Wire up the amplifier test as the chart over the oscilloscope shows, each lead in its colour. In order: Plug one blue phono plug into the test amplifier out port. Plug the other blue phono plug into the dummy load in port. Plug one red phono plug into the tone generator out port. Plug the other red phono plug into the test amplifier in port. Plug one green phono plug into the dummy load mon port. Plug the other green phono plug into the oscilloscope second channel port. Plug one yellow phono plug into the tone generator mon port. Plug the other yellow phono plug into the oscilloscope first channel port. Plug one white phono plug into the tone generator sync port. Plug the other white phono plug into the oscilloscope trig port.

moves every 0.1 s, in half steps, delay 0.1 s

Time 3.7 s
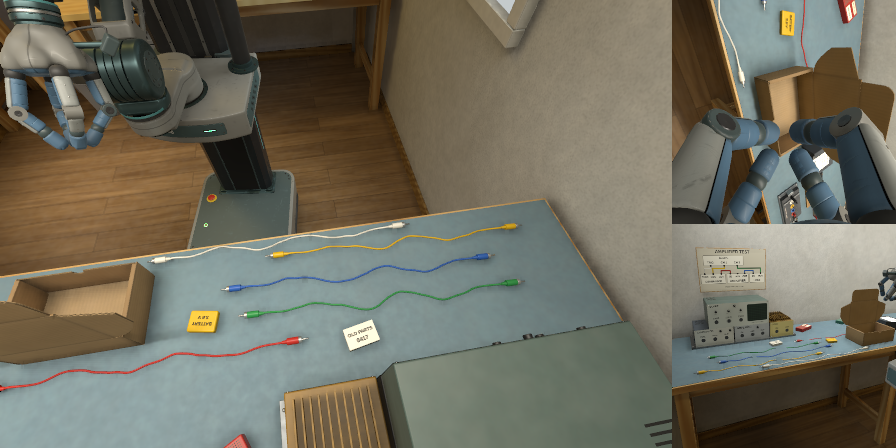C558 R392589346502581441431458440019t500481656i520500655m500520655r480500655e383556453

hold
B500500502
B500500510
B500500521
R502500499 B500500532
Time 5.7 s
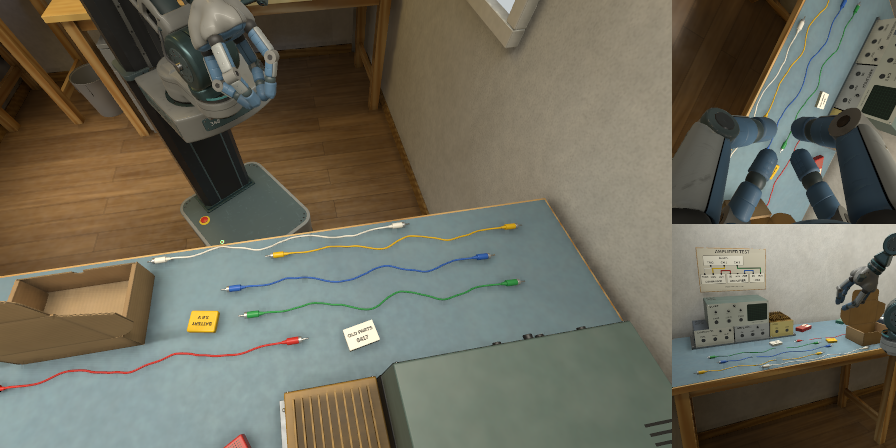C558 R465589377541581458490458410026t500478657i523500658m500523658r477500658e385556450

B500500540
R499500498 B500500530
B500500520
B500500509
R499500498500502500500 B504500502
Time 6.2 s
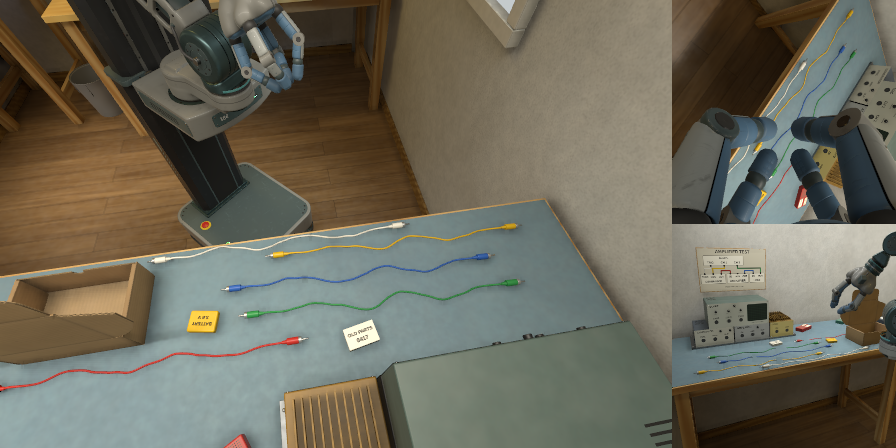C558 R474589388547581464502458409026t500478657i523500658m500523658r477500658e386556449

B514500499
B528500499
B540500500
B549500500
B556500500
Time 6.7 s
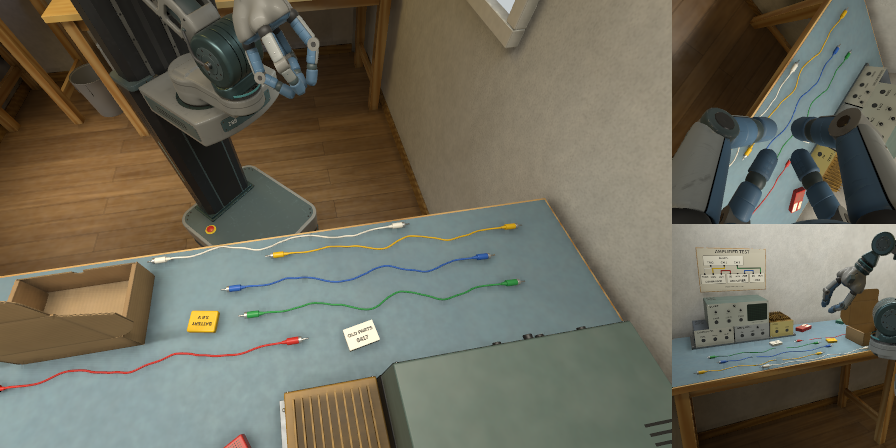C558 R483589382547581464502458409026t500478657i523500658m500523658r477500658e395556443

R502500499 B561500500
B562500500
B561500500
B556500500
B549500500
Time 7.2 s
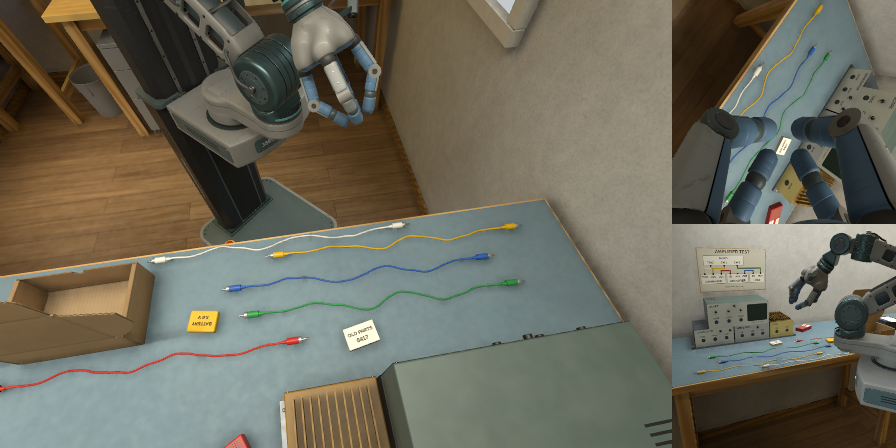C558 R510589362547581464502458409026t500478657i523500658m500523658r477500658e421556423

B539500500
B528500500
B515500500
hold
hold
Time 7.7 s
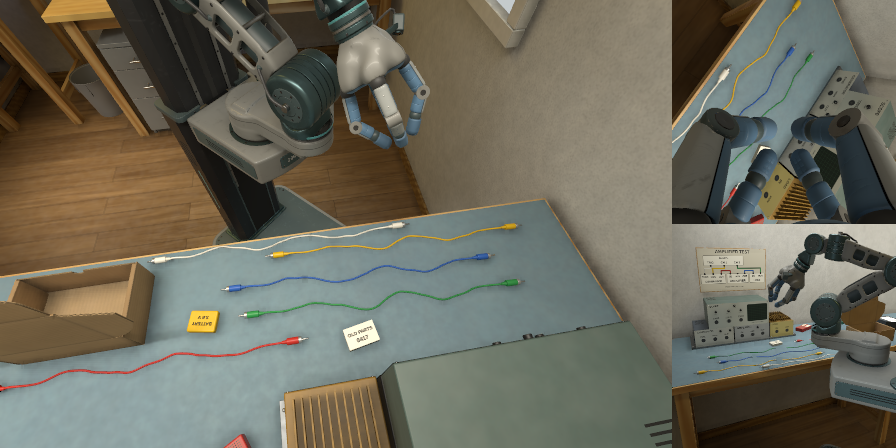C558 R525589350547581464502459409026t500478657i523500658m500523658r477500658e436556412

hold
hold
hold
Re487500473
Re476500445
